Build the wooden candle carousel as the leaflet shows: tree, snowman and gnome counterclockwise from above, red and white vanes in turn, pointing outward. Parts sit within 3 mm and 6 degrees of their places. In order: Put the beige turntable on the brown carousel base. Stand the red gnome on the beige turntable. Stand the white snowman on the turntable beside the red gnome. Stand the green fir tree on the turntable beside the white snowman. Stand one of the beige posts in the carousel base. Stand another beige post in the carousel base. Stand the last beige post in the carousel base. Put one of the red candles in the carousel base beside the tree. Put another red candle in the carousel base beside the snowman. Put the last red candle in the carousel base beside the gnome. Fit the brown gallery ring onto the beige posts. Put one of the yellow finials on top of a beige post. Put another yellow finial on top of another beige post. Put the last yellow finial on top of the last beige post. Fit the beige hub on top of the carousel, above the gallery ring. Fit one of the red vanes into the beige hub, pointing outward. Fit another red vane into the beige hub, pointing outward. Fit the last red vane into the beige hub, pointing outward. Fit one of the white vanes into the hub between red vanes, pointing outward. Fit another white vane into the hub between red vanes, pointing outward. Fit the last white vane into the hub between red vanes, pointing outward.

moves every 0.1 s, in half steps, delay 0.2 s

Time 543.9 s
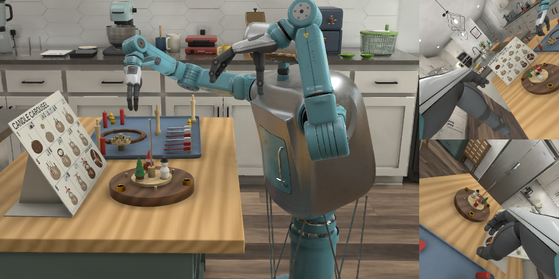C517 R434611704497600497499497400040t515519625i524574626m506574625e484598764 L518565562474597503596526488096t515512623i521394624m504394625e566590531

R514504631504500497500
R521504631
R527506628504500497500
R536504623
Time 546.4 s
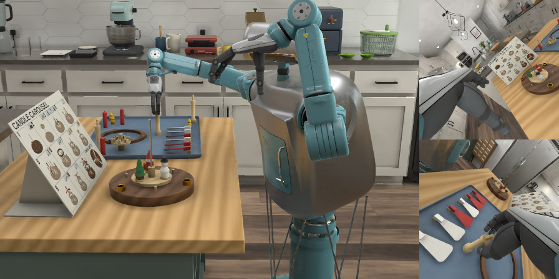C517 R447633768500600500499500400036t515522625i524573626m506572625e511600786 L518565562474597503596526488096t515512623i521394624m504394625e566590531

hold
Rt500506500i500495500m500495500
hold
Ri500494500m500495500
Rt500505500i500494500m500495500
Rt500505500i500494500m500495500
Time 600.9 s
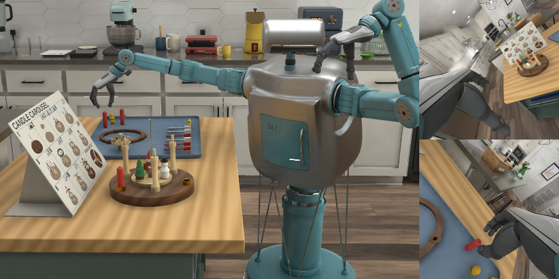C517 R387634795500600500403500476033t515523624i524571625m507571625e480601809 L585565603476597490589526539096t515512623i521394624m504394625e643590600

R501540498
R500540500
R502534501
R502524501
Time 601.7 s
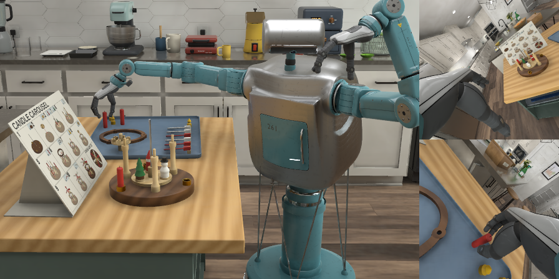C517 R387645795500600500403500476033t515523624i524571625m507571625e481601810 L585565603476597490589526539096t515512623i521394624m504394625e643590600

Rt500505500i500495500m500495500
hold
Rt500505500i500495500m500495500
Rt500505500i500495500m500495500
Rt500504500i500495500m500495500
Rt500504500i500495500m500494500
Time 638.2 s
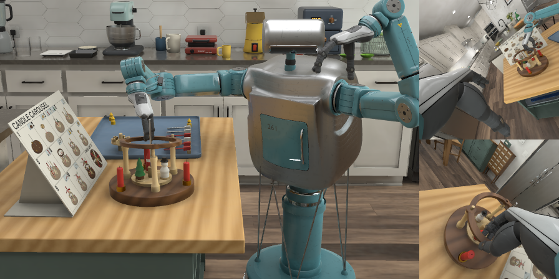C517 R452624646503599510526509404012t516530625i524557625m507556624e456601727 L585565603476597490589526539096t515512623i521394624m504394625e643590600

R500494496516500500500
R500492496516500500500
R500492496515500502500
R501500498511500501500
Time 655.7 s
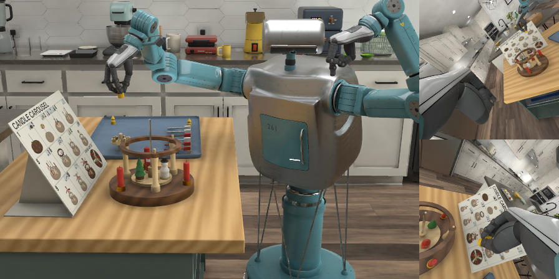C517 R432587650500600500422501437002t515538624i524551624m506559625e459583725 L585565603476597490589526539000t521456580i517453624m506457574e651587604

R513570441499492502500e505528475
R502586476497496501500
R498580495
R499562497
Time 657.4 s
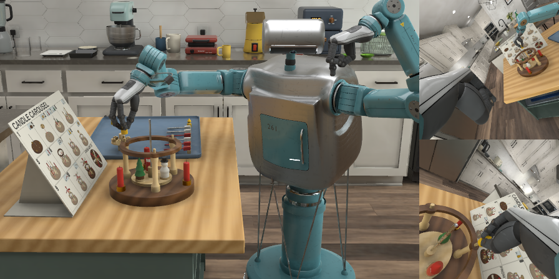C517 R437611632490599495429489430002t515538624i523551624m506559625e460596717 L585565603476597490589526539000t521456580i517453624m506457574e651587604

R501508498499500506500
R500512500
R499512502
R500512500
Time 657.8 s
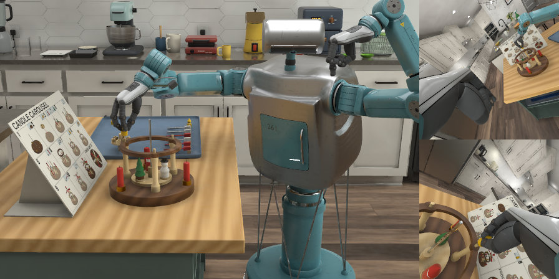C517 R437612631484599494430484431002t515538624i523551624m506559625e460598719 L585566603476597490589526539000t521456580i517453624m506457574e651587604

R500512500
R500512500
R500510500
R500510500
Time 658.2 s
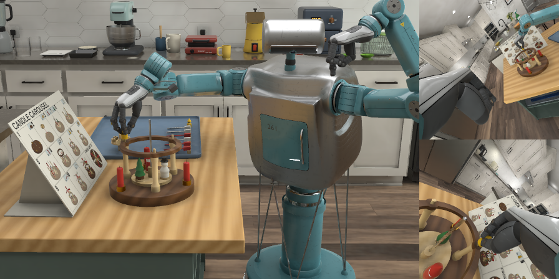C517 R437615631485599494430485431002t515538624i523551624m506559625e459599719 L585566603476597490589526539000t521456580i517453624m506457574e651587604

R500512500
R500510500
hold
hold
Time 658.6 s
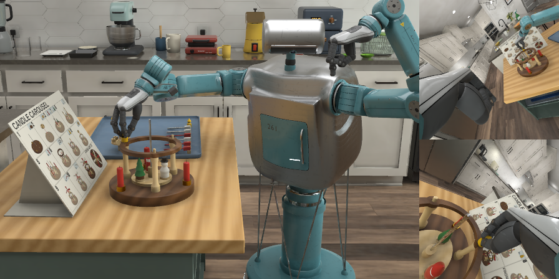C517 R437617631485599494430484431002t515538624i523551624m506559625e459600720 L585565603476597490589526539000t521456580i517453624m506457574e651587604

R500502500t500505499m500495498
Rt501500500i500499500m500499500
Rt500499500i500501500m500501500
Rt500498500i500502500m500502500
Rt500498500i500503500
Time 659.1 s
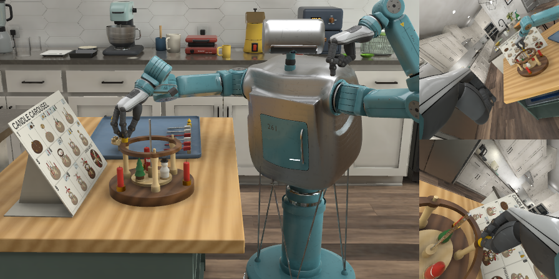C517 R437617631485599494430484431004t515537624i523551625m506560626e459600720 L585565603476597490589526539000t521456580i517453624m506457574e651587604

Rt500497500i500504500m500502500
Rt500490500i500512501m500508500
Rt500485500i500516501m500511500
Rt500489500m500508499
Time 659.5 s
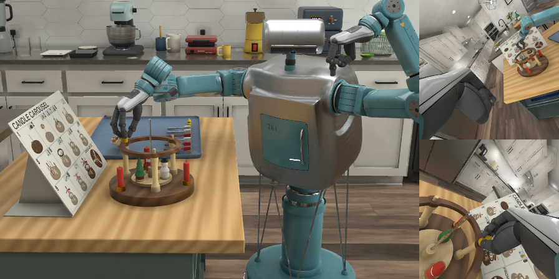C517 R437617631485599494430485431010t515534624i523555625m506563626e459601720 L585566603476597490589526539000t521456580i517453624m506457574e651587604

Rt500495500m500502499
hold
Rt500501500i501501500
R502486501
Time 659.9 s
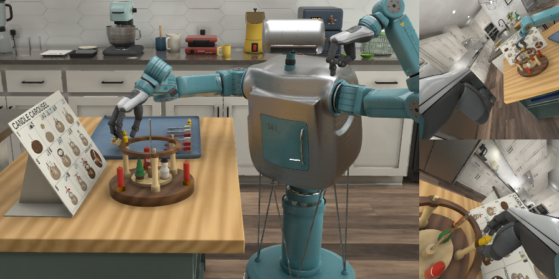C517 R437617631485599494430485431034t515522624i523570626m506571625e459601720 L585565603476597490589526539000t521456580i517453624m506457574e651587604

R503462502
R501456523500504500500
R489470560499510497500
R477490595499516497500
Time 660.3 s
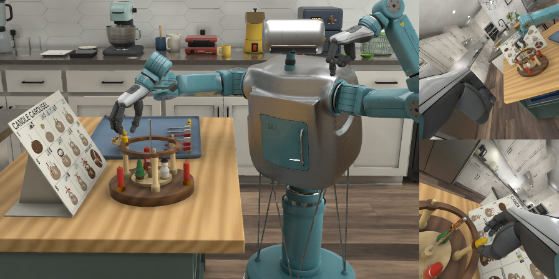C517 R438611633484599494429484431033t515523624i524571626m506571625e459598720 L585566603476597490589526539000t521456580i517453624m506457574e651587604

R471508617501522498500
R470516628502526497500
R469520629503530495500
R469522629503532495500
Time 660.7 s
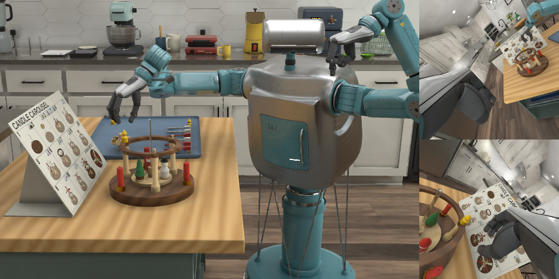C517 R433611653485599495421485441033t515523624i524571626m506571625e455600732 L585566603476597490589526539000t521456580i517453624m506457574e651588604

R469524629502534497500
R469522629500534496500e508502605
R469522629501536494500
R469522629501538494500
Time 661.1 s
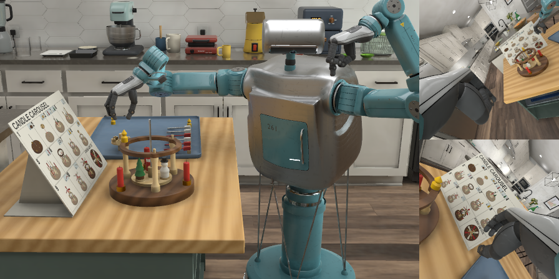C517 R425616684487599499407488464033t515523624i524571626m506571625e453603760 L585566603476597490589526539000t521456580i517453624m506457574e651588604

R468524627500538496500
R468522627500538496500
R469520629500540496500
R469522629500540496500
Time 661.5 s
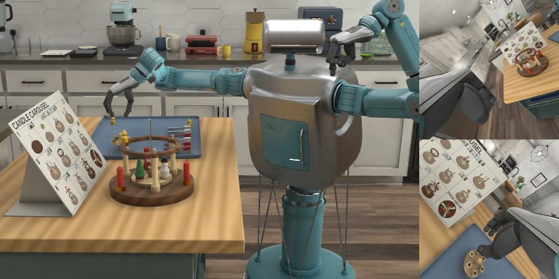C517 R418621711491600502401491491033t515523624i524571626m506571625e459602780 L585566603476597490589526539000t521456580i517453624m506457574e651588604

R469522629500540496500
R469520629499538497500
R470520628499538497500
R469522629497538496500e544480548
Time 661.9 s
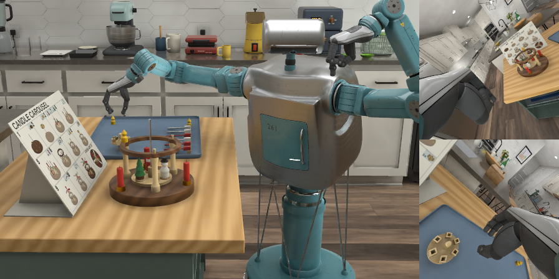C517 R412625736495600503402494517033t515523624i524571626m506571625e466599793 L585566603476597490589526539000t521456580i517453624m506457574e651588604

R467522628497536496500e543486542
R469522629498534499500
R469522629498534499500
R470522628498532499500
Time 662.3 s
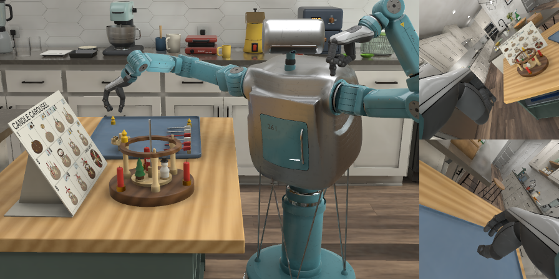C517 R404630767498600502411497546033t515523624i524571626m506571625e478593807 L585565603476597490589526539000t521456580i517453624m506457574e651587604

R469522625498530499500
R472522620498526499500
R474520607498522499500
R480522589500516500500
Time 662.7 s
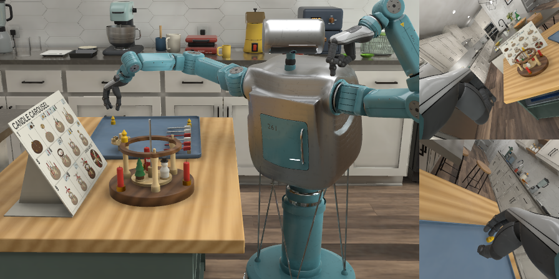C517 R397635794500600500424500564033t515523624i524571626m506571625e482591810 L585566603476597490589526539000t521456580i517453624m506457574e651587604

R482526568502512501500
R489528544502508501500
R495532518
R499526502500500500500
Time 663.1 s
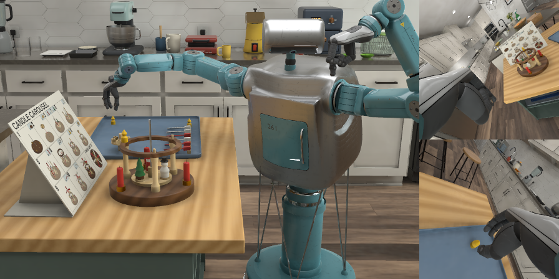C517 R393640809500600500430500572033t515523624i524571626m506571625e482592810 L585565603476597490589526539000t521456580i517453624m506457574e651587604

hold
hold
hold
R500516500
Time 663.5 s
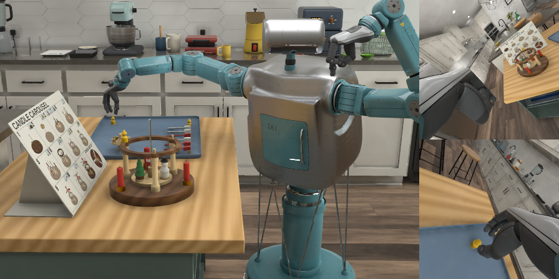C517 R393644809501600500430501572033t515523624i524571626m506571625e482592810 L585565603476597490589526539000t521456580i517453624m506457574e651587604

R500534500e500510500
R498544499
R498542499
R500534500
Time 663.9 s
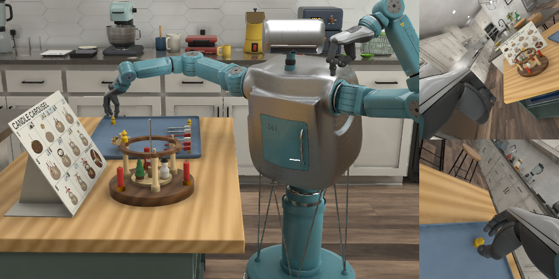C517 R393649809501600500430500572033t515523624i524571626m506571625e482593810 L585566603476597490589526539000t521456580i517453624m506457574e651588604

R500524500501500503500
R500512500
R500502500500500500500
hold
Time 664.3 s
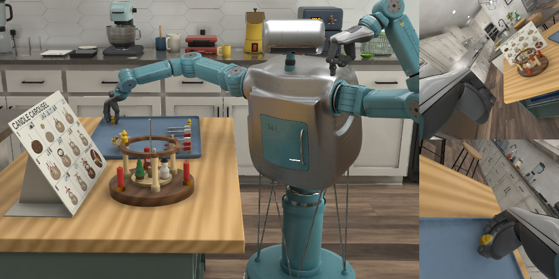C517 R393655809500600500430500572033t515523624i524571626m506571625e481594809 L585565603476597490589526539000t521456580i517453624m506457574e651588604

R500500500
Rt500502500i500496500m500498500
Rt500505500i500494500m500496500
Ri500494500m500496500
Rt500504500i500494500m500496500
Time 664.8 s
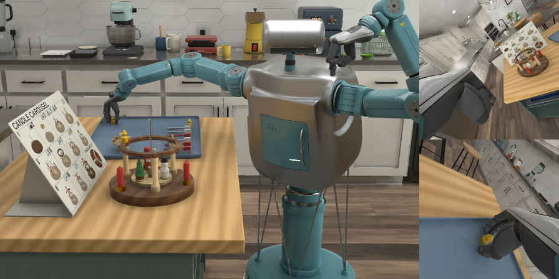C517 R393655809500600500430500572030t515524624i524569626m506570625e481594809 L585566603476597490589526539000t521456580i517453624m506457574e651588604

Rt500504500i500494500m500496500
Rt500504500i500494500m500496500
Rt500504500i500494500m500495500
Rt500504500i499494500m500495500
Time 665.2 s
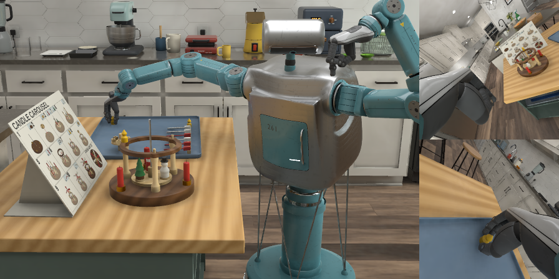C517 R393655809500600500430500572020t515529624i524562626m506565625e481594809 L585566603476597490589526539000t521456580i517453624m506457574e651588604

Rt500499500i499499499m500495500
Rt500503499i499497499m500499500
Rt501509498i499495498m500499499
Rt501514496i499493498m500497498
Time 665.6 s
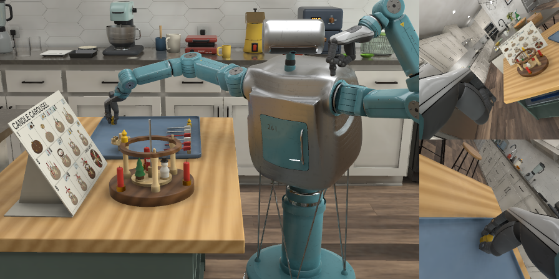C517 R393655809500600500430500572014t515529625i524558626m506560626e481594809 L585566603476597490589526539000t521456580i517453624m506457574e651588604

R500496500t501511497i499494498m500497498
R501478498
R504458489t501508498m500496498
R513456457500494500500
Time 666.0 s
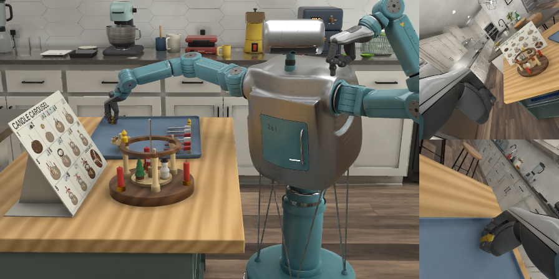C517 R393654809500600500430500572011t515532624i524557626m506561625e481593809 L585566603476597490589526539000t521456580i517453624m506457574e651588604

R521462422500488500500
R528468397500484500500t501510497i499494498m500495498
R532470385500480500500t502511497i498493498
R535472380500478500500t502512497m500494498
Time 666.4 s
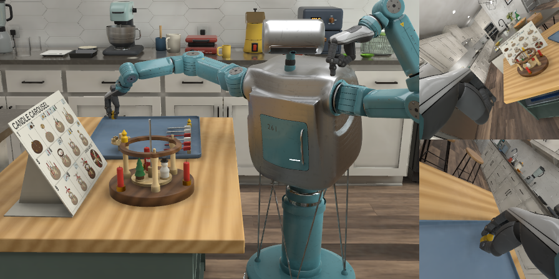C517 R397645798499600500426499568012t515532624i524557626m506561625e483592810 L585566603476597490589526539000t521456580i517453624m506457574e651588604

R534472377499478497500e480514487
R534474377499476497500
R534474377498474499500
R534474377498472499500
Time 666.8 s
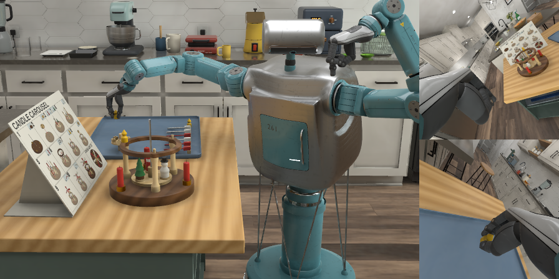C517 R403640775499600500418499557011t515532624i524557626m507561625e481593809 L585566603476597490589526539000t521456580i517453624m506457574e651588604

R533474379501472498500
R533474379501472498500
R534474377498470499500
R536474378498470499500
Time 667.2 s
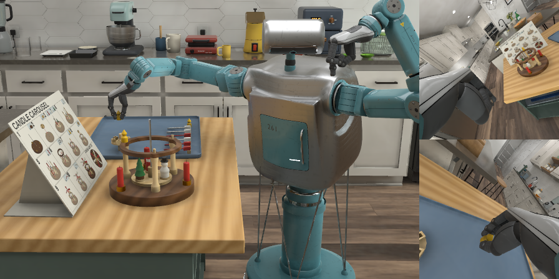C517 R412634746499600501407499537011t515533624i524557626m507561625e470597799 L585565603476597490589526539000t521456580i517453624m506457574e651588604

R540474380500470500500
R543474382500470500500e455512420
R547474384500470500500
R551472384500470500500
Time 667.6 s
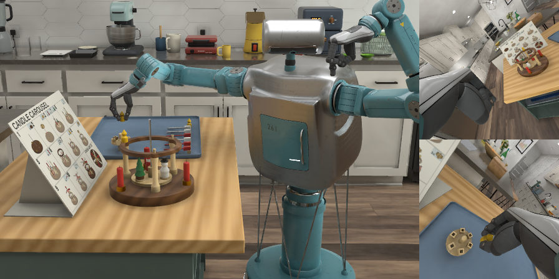C517 R421628720499600500401499516011t515533624i524557626m507561625e460602783 L585566603476597490589526539000t521456580i517453624m506457574e651587604

R555474386498470499500
R558474388498470499500e479476410
R562474390500470500500e487450417
R567472393500472500500e494438421
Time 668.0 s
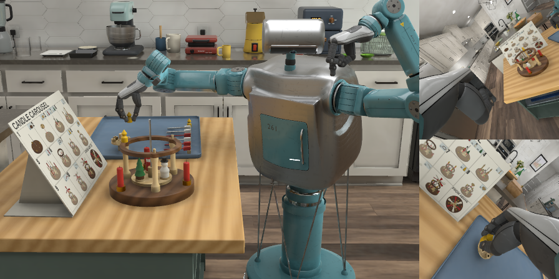C517 R432622696500600500400499493011t515533624i524557626m507561625e454601763 L585566603476597490589526539000t521456580i517453624m506457574e651587604

R569474397499474497500e501438420
R571474398498474499500e508440420
R573472399498476499500e514448418
R574474401498478499500e520464408
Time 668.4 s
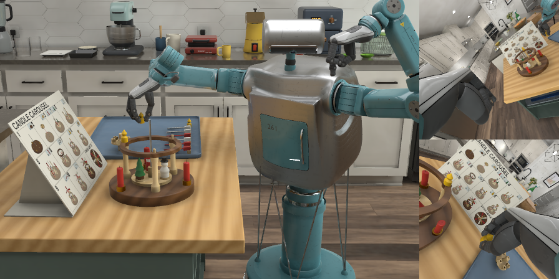C517 R445617676500600501403500476011t515533624i524557626m507561625e453591750 L585566603476597490589526539000t521456580i517453624m506457574e651588604

R571476402500478500500e523476410
R564480410500482500500e527478419
R557486422498486499500
R545496440497490501500
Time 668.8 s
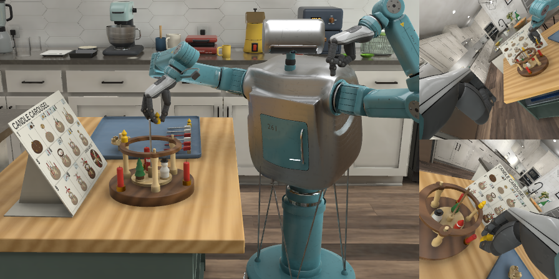C517 R463611652500600501409500458011t515533624i524557626m507561625e459581726 L585566603476597490589526539000t521456580i517453624m506457574e651588604

R532506456497492501500 L500500500
R516518475
R505526491
R500518500
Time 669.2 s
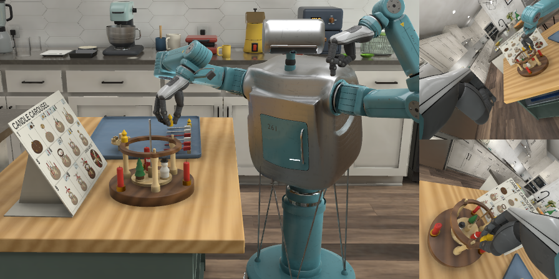C517 R471610641500600500412500452011t515533624i524557626m507561625e463580718 L585566603476597490589526539000t521456580i517453624m506457574e651587604

R499506502
hold
hold
Rt501512496i499494498m499494497
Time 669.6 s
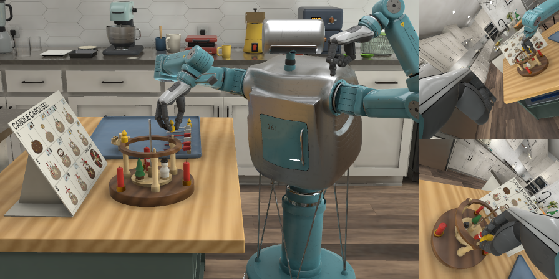C517 R472614640500600499413499452011t515533624i524557626m507561625e463582717 L585565603476597490589526539000t521456580i517453624m506457574e651588604

R502504501496500500500
R503506502489500499500
R503508502491500500500
R502508501t500510497i499495498m500495498
R501510498t500508498m500496499
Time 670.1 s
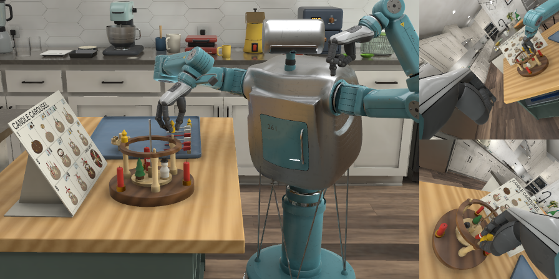C517 R472615640500600496413498452011t515533624i525557626m506560625e462583719 L585565603476597490589526539000t521456580i517453624m506457574e651588604

R500510500i499496499
R500510500
R500510500m500495498
R500510500
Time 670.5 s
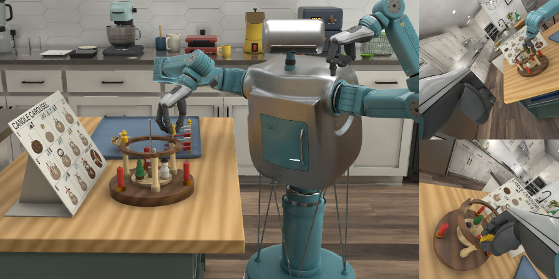C517 R472617640500600494413497452011t515533624i525557626m506561625e461585719 L585565603476597490589526539000t521456580i517453624m506457574e651588604

R500510500
R500510500
R500508500
R500506500
